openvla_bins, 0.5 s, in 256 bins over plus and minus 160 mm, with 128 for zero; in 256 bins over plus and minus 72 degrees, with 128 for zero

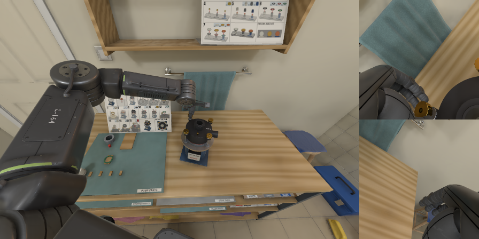R 478 76 265, 0 74 67, 31 -64 71, 81, tips 13 -10 103, 18 89 104, 3 90 105, -11 90 102, -24 88 86. L 55 -22 595, 0 74 67, -23 65 -73, 17, tips 13 -25 104, 20 -53 105, 5 -55 105, -9 -36 47, -18 -35 43. Base. Head 18 42. Camera 617, 0 -74 -67

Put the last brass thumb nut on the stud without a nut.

128 128 128 128 128 128 255 128 128 128 128 128 128 128 128 128 128 128 128 128 128 128 128 130 130 128 128 128 7 128 128 128 128 128 128 128 128 128 128 128 128 128 128 128 128 128 128 128 128
